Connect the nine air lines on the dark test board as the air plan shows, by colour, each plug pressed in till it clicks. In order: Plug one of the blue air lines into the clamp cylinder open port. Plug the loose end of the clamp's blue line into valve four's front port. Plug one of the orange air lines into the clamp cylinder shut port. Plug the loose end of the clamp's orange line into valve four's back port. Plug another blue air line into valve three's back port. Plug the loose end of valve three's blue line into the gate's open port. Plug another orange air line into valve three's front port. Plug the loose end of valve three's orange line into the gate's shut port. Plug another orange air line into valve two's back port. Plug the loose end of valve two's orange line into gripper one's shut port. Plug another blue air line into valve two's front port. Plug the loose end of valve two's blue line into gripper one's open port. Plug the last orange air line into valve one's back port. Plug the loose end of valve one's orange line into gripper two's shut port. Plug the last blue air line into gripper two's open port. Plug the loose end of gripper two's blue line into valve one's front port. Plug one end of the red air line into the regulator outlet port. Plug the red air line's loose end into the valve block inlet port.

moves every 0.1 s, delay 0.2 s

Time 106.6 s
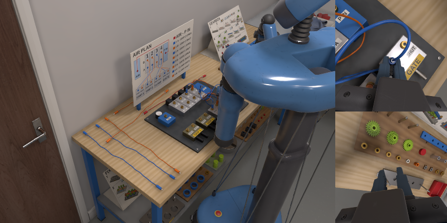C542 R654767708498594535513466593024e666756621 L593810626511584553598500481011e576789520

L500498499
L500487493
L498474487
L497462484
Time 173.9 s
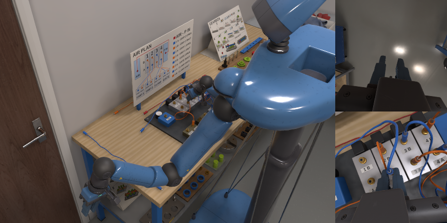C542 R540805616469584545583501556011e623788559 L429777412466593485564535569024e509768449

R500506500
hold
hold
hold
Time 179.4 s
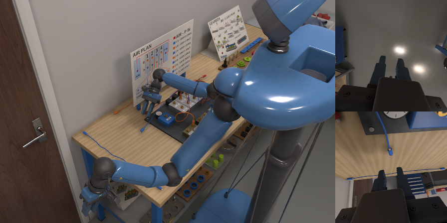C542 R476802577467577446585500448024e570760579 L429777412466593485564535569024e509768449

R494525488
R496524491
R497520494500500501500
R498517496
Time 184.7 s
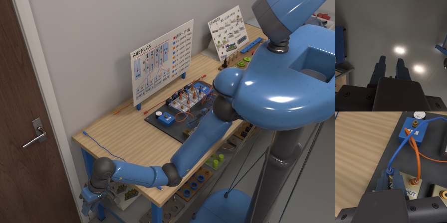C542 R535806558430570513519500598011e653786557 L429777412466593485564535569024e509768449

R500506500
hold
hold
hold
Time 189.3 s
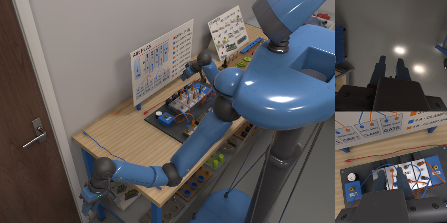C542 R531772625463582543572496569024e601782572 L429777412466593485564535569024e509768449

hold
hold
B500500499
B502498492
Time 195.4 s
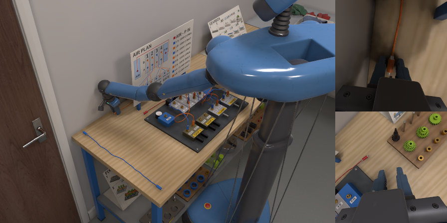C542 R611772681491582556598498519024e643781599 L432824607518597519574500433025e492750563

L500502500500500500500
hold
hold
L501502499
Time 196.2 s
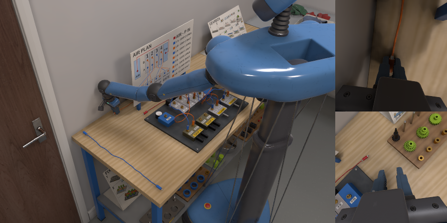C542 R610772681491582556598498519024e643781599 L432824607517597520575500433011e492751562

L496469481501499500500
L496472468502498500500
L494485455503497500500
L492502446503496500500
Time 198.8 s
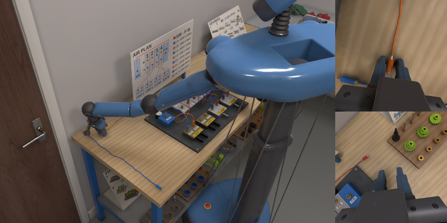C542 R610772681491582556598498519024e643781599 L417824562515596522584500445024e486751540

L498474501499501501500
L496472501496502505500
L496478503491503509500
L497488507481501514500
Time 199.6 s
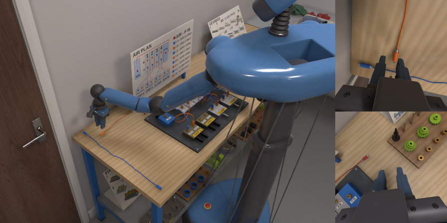C542 R610772681491582556598498519024e643781599 L415812565492599488582500443024e495760548

L511487505476499515500
L510491504480500513500
L508496503484500511500
L504506500490500508500
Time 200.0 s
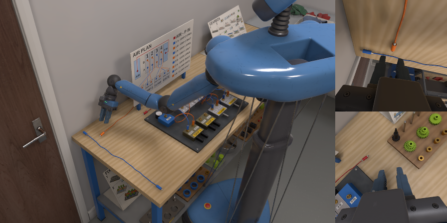C542 R610772681491582556598498519024e643781599 L420806568470583453583499445024e506767558

L501512498494501505500
L501510498
hold
hold
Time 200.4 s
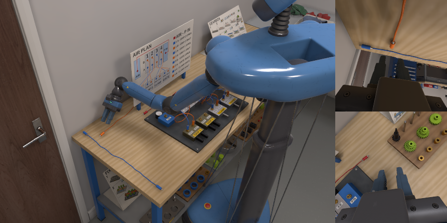C542 R610772681491582556598498519024e643781599 L421809567461572442583500444024e512770560

hold
L496506495500499500500
L492512488
L489516485
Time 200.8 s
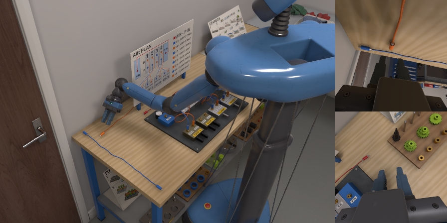C542 R610772681491582556598498519024e643781599 L421810567461572442583500444024e512770560

L490518485
L492518487
L494517491
L497513495
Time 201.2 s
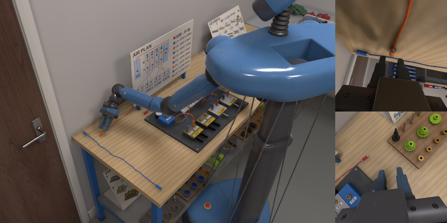C542 R610772682491582556598498519024e643781599 L417817561462572442584500445024e510769558

L499509498
hold
L500502500
hold
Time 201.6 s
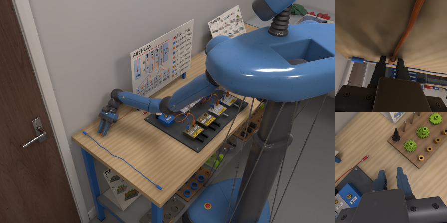C542 R610772681491582556598498519024e643781599 L415822559462572442584500445024e508768557

hold
L500502500500500500476
hold
hold
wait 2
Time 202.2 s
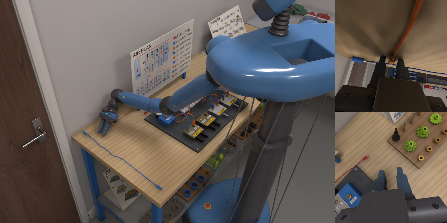C542 R610772681491582556598498519024e643781599 L415822559462571442584500445025e508768558

L499502499
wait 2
L499489500
L498474498500499499500
L498461491500498498500
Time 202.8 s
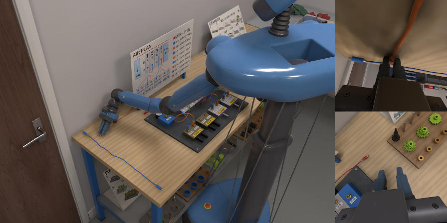C542 R611772681491582556598498519024e643781599 L416822559462572442584500445011e508768558

L497456481500497496500
L495459467500495494500
L492465454501494492500
L491470447501495493500
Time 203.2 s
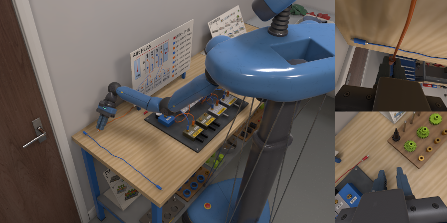C542 R610772681491582556598498519024e643781599 L414808555465573441585497447011e507768556

L491472445501496495500
L494472444
L498470445500499500500
L501469445500500502500
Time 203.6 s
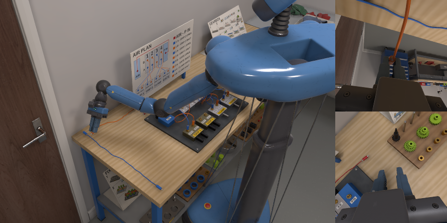C542 R610772681491582556598498519024e643781599 L411794533477577440588490453011e500764548

L504469446499500504500
L506469446498501504500
L507469447498502504500
L509468447498502504500
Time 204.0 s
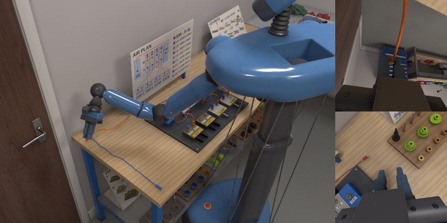C542 R610772681491582556598498519024e643781599 L410780509476577441588492454011e499765537

L510468448499502504500
L510469451499502504500
L509472455499502503500
L508476460499502502500
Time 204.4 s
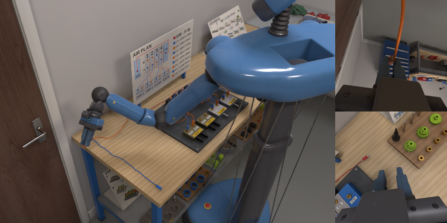C542 R610772681491582556598498519024e643781599 L414767486469574440587496451011e499766526

L506479465499502502500
L505481470500502501500
L505483474500502501500
L504487479500502501500
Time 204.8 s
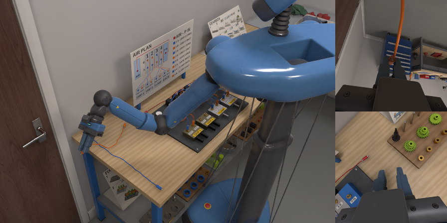C542 R610772681491582556598498519024e643781599 L417757470465572440586499448011e499764517

L503490484
L502494491500501500500
hold
hold
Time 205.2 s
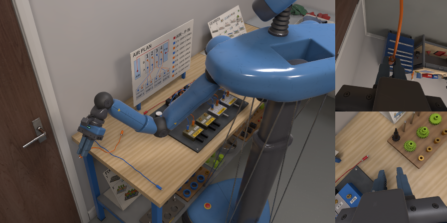C542 R610772681491582556598498519024e643781599 L419750458462572442584500446011e497761511

hold
hold
hold
R500496500e500496500 L500496500e500496500
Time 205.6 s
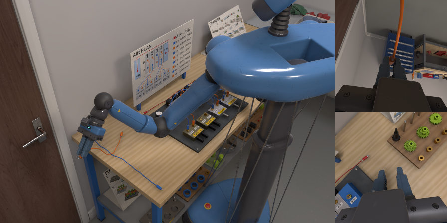C542 R610772681491582556598498519024e643781599 L419749458462572442584500445011e497761511

R500490500e500490500 L500490500e500490500
R500484500e500484500 L500484500e500484500
R501479500e500480501 L501479500e499480499
R501474500e498478503 L501473500e498477499
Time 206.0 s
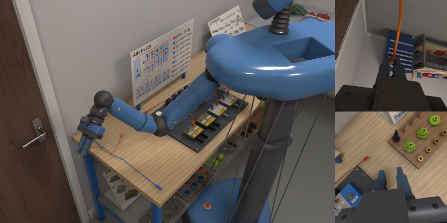C542 R610769681491582556598498519024e643779600 L419746458462572442584500445011e497759511

R500474500e498478503 L500474499e498477499
R500478500e499479501 L500478499e499478499
R500480500e500480500 L500480500e500479500
R500480500e500480500 L500480500e500480500
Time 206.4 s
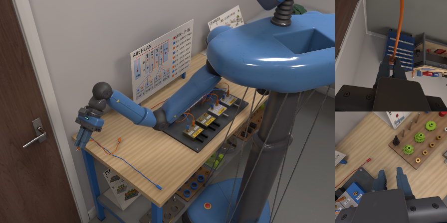C542 R610758681491582556598498519024e642770601 L419736458462572442584500445011e497749510

R500481500e501480499 L500481500e501481500
R500480500e500480499 L501479500e500480500
R501480500e500480500 L501479500e500480500
R501479500e500480500 L500480500e500480500
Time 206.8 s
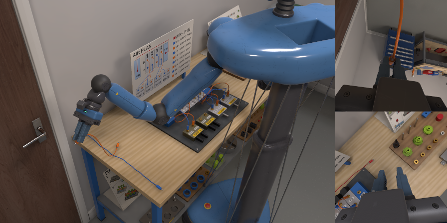C542 R610750681491582556598498519024e642761601 L419727458462572442584500445011e497741510

R500479500e500480500 L500480500e500479500
R500480500e500480500 L500480500e500479500
R500482500e501481498 L500481500e501481500
R500486500e502482496 L500486500e503483501
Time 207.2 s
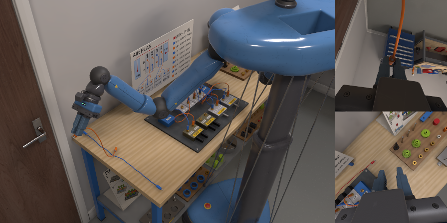C542 R610741681491582556598498519024e642752601 L419718458462572442584500445011e497732510

R500492499e502489496 L501493500e503490501
R501498499
hold
hold
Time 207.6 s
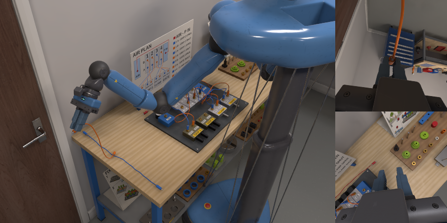C542 R610736681491582556598498519024e643744599 L419713458462572442584500445011e498725511

hold
L500499500
hold
hold
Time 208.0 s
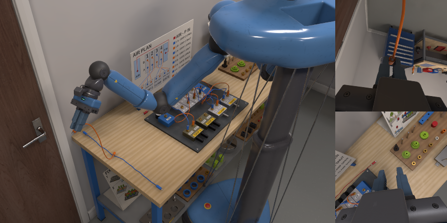C542 R610736681491582556598498519024e643745599 L419713458462572442584500445011e498725511

B495497499
B483491498
B470484497
B463481496
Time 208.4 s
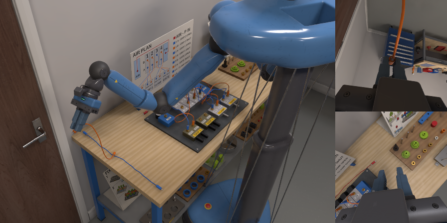C542 R611736681491582556598497519024e644744599 L419714458462572442584500445011e498725510

B463481496
B471485497
B485492498
hold
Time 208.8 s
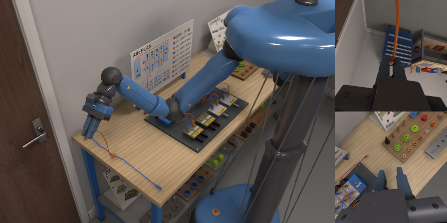C542 R627735667491582557598498518024e656744587 L433713446461572442583501444011e510725500

hold
hold
R499500501
hold
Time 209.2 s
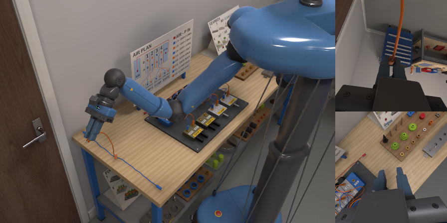C542 R627736668492582556598498518024e660745584 L433714447461572442583500444011e513725498

hold
hold
hold
hold
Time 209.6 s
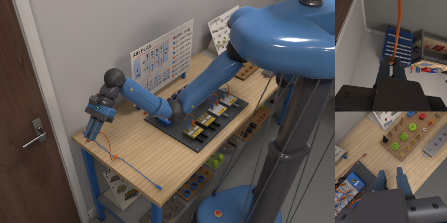C542 R629735666492582557598498518024e659744585 L434713445461572443583501444011e513725498

B500500500
hold
hold
hold
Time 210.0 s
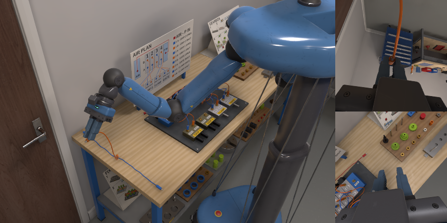C542 R628736667492582556598498518024e660744584 L433713447461572442583500444011e513725498

hold
hold
hold
hold
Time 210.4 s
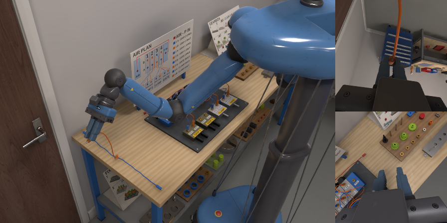C542 R629736666492582556598498518024e660744584 L434713445461572442583500444011e513725498

hold
hold
hold
hold
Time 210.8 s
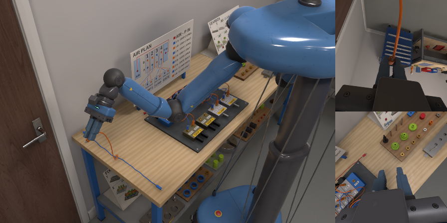C542 R628736667492582556598498518024e660744584 L433713446461572442583500444011e513725498

hold
hold
L505507513504498504500
L511515527508497508500
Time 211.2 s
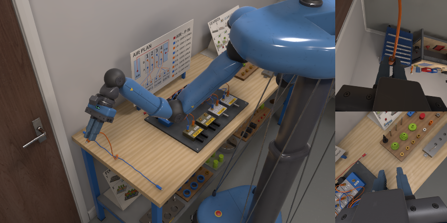C542 R628736667492582556598498518024e660744584 L434713446461572442583500444011e513725498

L516520539511497510500
L520522547514496510500
L522524555517496510500
L521525560518498510500
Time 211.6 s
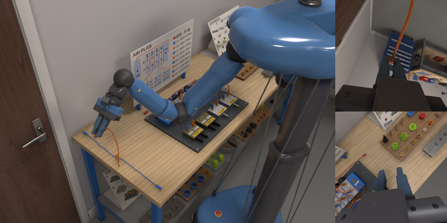C542 R628736667492582556598498518024e660744584 L438719456455573448584514448011e519731502

L520525563519500508500
L520524564519501505500
L521522564519502503500
L520521565519504502500
